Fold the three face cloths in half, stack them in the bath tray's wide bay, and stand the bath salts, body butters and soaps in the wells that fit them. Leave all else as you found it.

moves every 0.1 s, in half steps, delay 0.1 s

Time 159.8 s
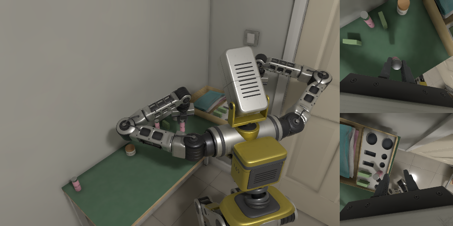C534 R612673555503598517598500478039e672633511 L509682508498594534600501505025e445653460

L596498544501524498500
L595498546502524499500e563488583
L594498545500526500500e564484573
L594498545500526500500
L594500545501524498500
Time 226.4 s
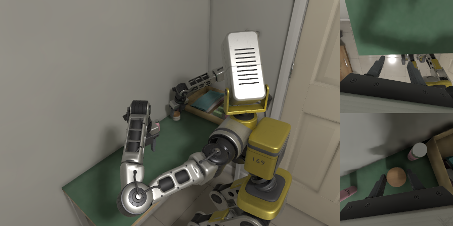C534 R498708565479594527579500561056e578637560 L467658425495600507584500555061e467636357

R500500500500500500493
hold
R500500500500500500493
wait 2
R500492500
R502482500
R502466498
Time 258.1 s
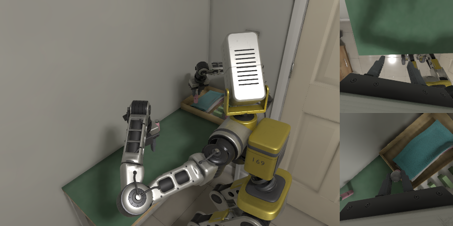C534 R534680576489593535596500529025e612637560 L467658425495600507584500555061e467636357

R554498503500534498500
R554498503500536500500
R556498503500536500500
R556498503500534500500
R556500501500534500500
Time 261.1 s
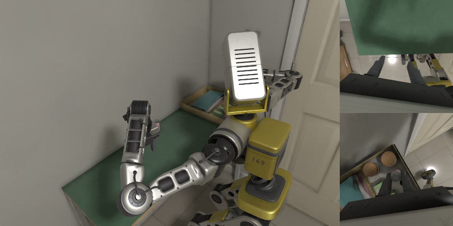C534 R603690573532593517549500413025e652643536 L467658425495600507584500555061e467636357

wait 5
R500502500
R500504500
R502508500
R502510500
R500510498
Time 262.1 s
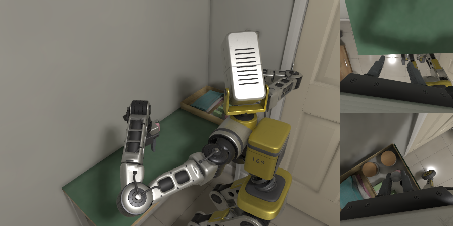C534 R603692573532593518550500413025e652643536 L467658425495600507584500555061e467636357

R500510498
R500508500
R500508500
R500508500
R500510500
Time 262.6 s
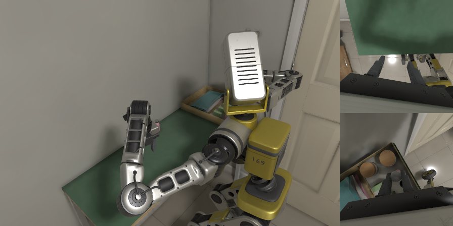C534 R603694573532593517550500413025e652643535 L467658425495600507584500555061e467636357

R500510500
R500508500
hold
hold
hold
R500500500500500500510
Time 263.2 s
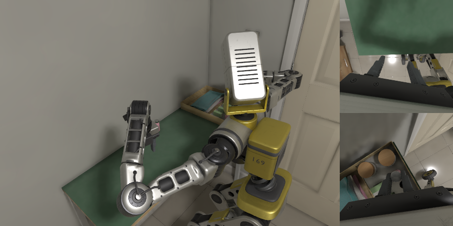C534 R603696573532593517550499413025e652643535 L467658425495600507584500555061e467636357

hold
hold
hold
R498496500
R498490500
R496480498
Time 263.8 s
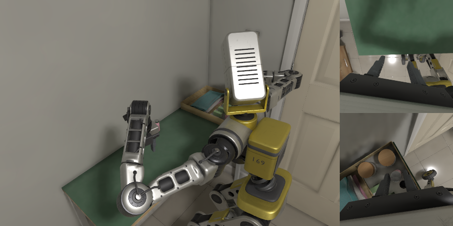C534 R603696573532593517550499413035e652643535 L467658425495600507584500555061e467636357

R494468498
R494460498
R494462496
R496474498
R498488500
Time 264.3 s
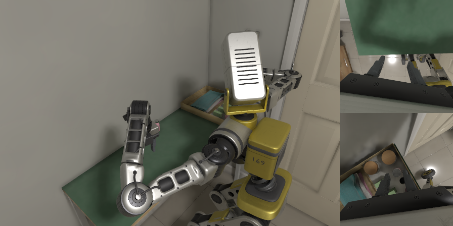C534 R602688572532593518550499413035e651643536 L467658425495600507584500555061e467636357

R500498500
hold
hold
R494498500500498502500
R486496501500494502500
R472490505500490500500
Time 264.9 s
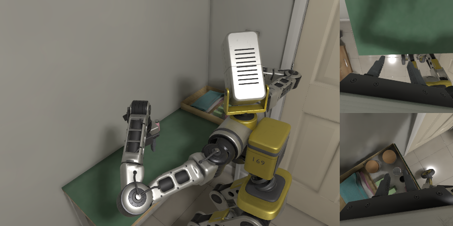C534 R601686572531593518551500414035e651643537 L467658425495600507584500555061e467636357

R460486506498484500504
R448484503498478502500
R438482501500472504500
R430486496500468502500
R426492490500466500500
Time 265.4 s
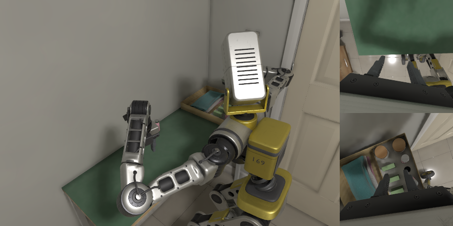C534 R587682573525594523566500425039e644643544 L467658425495600507584500555061e467636357

R427494482500466500500
R429494478500466502500
R431494476500466502500
R429496474500466500500
R429496470500466500500
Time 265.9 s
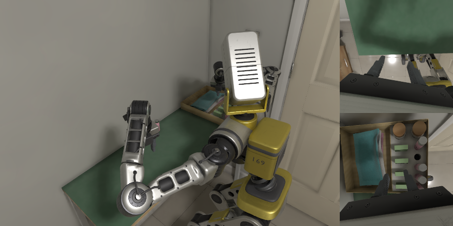C534 R568680567517594530587500450039e631643553 L467658425495600507584500555061e467636357

R430498468500464500500e445494521
R430498466500464500500e445492521
R430496466500466500500e441492519
R430496466500466500500
R430498466500466502500
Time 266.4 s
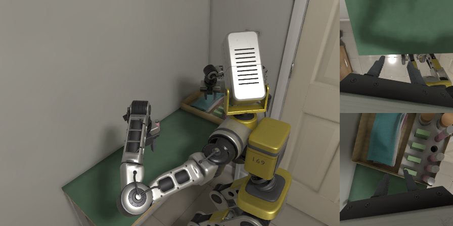C534 R549679559507594534598500481039e615642559 L467658425495600507584500555061e467636357

R430498466500466502500
R428498468500466500500e438486507
R425500470500464500500e438478503
R426500468500464500500
R424500466500466502500
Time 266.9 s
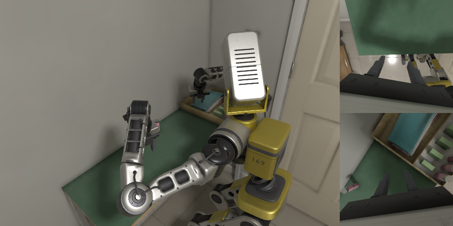C534 R529679550495594534599500514039e598639562 L467657425495600507584500555061e467636357

R422500462500466502500
R418500460500466500500
R416500458500464500500
R416502458500464500500
R416502460500466502500
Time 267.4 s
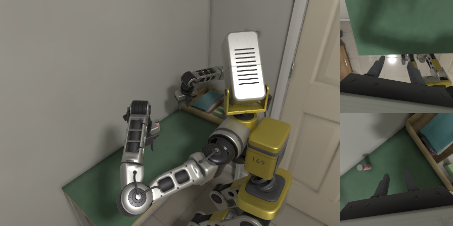C534 R507679539485594531589500545039e578638560 L467658425495600507584500555061e467636357

R420500464500466502500
R424500468500466500500
R427502474500466500500
R435502483500468502500
R446502493500470502500
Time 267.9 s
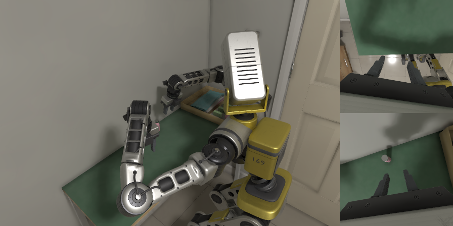C534 R485679530475594523569500572039e560638553 L467658425495600507584500555061e467636357

R456504500500474502500
R462514508500480500500
R465522514500488500500
R473530515
R479534513
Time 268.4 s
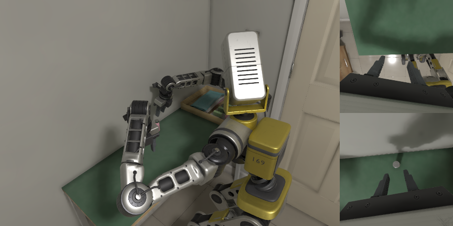C534 R475683532472594519557500582039e556640551 L467658425495600507584500555061e467636357

R485530511
R489524509
R494516506
R496510504
R498504502
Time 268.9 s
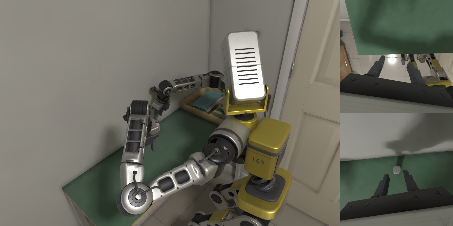C534 R472690534472594519557500582039e554643550 L467658425495600507584500555061e467636357

hold
hold
R498506502
R496512504
R494522506500498500500
R492530508
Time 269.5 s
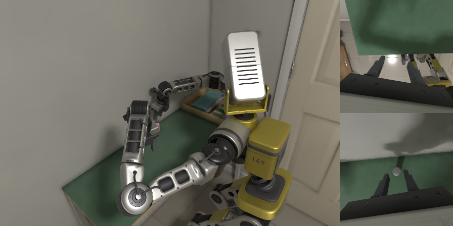C534 R471692535472594519557500582039e554644550 L467658425495600507584500555061e467636357

R494534508
R494534506
R496528504
R498522502
R500514500
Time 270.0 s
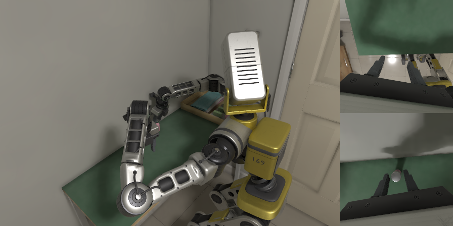C534 R469700536472594519556500583039e553648549 L467658425495600507584500555061e467636357

R500508500
hold
hold
R500500500500500500494
hold
hold
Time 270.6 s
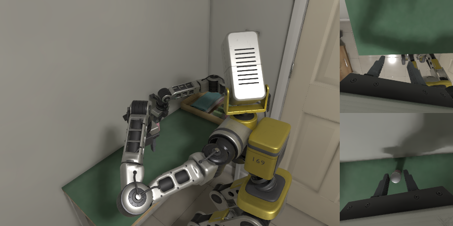C534 R469702536471594519556500583039e553649549 L467658425495600507584500555061e467636357

R500500500500500500494
hold
R500500500500500500494
hold
hold
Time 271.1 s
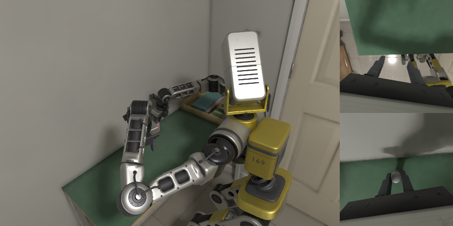C534 R469702536471594519556500583025e553649549 L467658425495600507584500555061e467636357

hold
R500500500500500500494
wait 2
R500496500 L500496500
R500482500e498478500 L500482500e500482500
R500464500e498460500 L500464500e500464500
R500452500e498452500 L500454500e500454500
R500450500e498454500 L500450500e498456502
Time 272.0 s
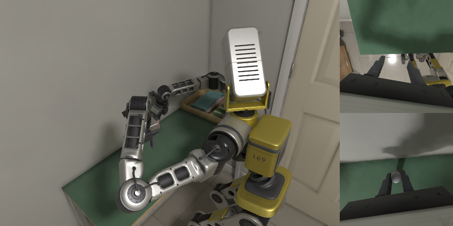C534 R469695536471594519556500583025e553642549 L467651425495600507584500555061e467630357

R500452500e498456500 L500452500e498456502
R500462500e498460500 L500462500e500456496
R500480500e498472498 L500478500e502470494
R500494500
hold
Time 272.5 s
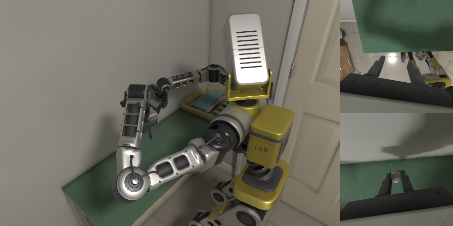C534 R469687536472594519556500583025e553634549 L467642425495600507584500555061e467621357

hold
hold
L500500500
R504498500500502500500
R510498503500504500500
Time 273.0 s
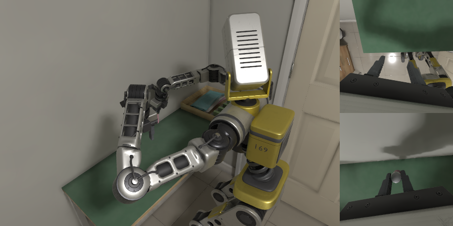C534 R469687536471594519556500583025e553634549 L467643425495600507584500555061e467621357

R524496503500506500500
R538492504500510500500
R556490507500516500500
R572488510500522498500
R583486514500526498500
